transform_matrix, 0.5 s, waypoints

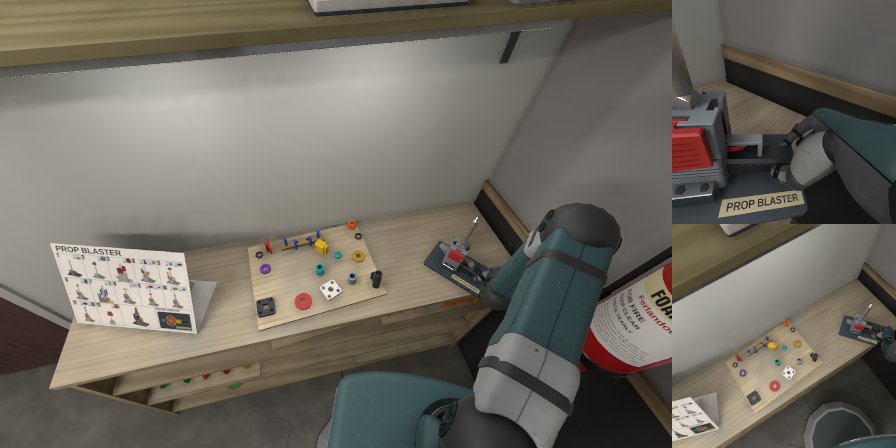R 586 -202 37, 43 26 -86, 53 -85 1, 11, tips 11 32 123, 18 71 126, 7 45 63. Base. Head 11 51. Camera 16 187 926, 61 12 -78, 19 -98 0
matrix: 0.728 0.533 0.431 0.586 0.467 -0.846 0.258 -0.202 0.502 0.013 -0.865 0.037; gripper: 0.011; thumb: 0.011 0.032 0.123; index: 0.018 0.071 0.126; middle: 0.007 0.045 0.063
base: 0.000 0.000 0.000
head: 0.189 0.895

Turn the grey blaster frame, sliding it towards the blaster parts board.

matrix: 0.712 0.558 0.426 0.572 0.479 -0.830 0.286 -0.167 0.513 0.001 -0.858 0.037; gripper: 0.000; thumb: 0.016 0.056 0.113; index: 0.021 0.037 0.113; middle: 0.007 0.043 0.064
base: 0.000 0.000 -0.001
head: 0.178 0.893
